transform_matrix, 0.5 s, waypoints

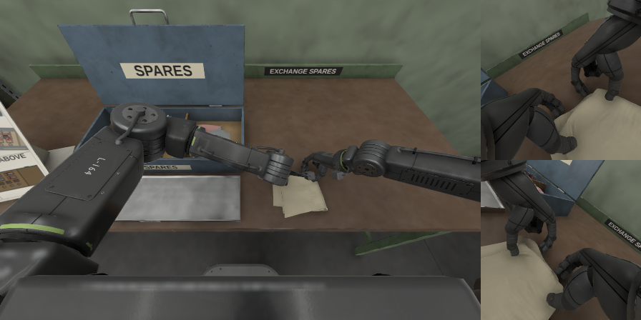R 436 -235 20, -13 17 -98, 91 42 -5, 33, tips 13 16 105, 20 62 105, 5 62 105, -8 34 56, -18 33 50. L 428 -152 21, -9 -25 -97, -99 14 5, 44, tips 13 -11 104, 20 -68 105, 5 -68 105, -9 -34 55, -18 -33 50. Base. Head 0 55. Camera 125 -2 547, 57 0 -82, 0 -100 0
right matrix: -0.400 0.907 -0.133 0.436 0.893 0.418 0.167 -0.235 0.207 -0.052 -0.977 0.020; gripper: 0.033; thumb: 0.013 0.016 0.105; index: 0.020 0.062 0.105; middle: 0.005 0.062 0.105; ring: -0.008 0.034 0.056; little: -0.018 0.033 0.050
left matrix: -0.125 -0.988 -0.087 0.428 -0.958 0.143 -0.247 -0.152 0.257 0.052 -0.965 0.021; gripper: 0.044; thumb: 0.013 -0.011 0.104; index: 0.020 -0.068 0.105; middle: 0.005 -0.068 0.105; ring: -0.009 -0.034 0.055; little: -0.018 -0.033 0.050
base: 0.000 0.000 0.000
head: 0.001 0.961

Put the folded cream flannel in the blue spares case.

right matrix: -0.404 0.906 -0.128 0.435 0.892 0.421 0.164 -0.233 0.202 -0.048 -0.978 0.014; thumb: 0.013 0.016 0.104
left matrix: -0.126 -0.988 -0.085 0.428 -0.958 0.144 -0.249 -0.153 0.259 0.050 -0.965 0.019; middle: 0.005 -0.067 0.105; ring: -0.009 -0.034 0.056; little: -0.018 -0.033 0.049
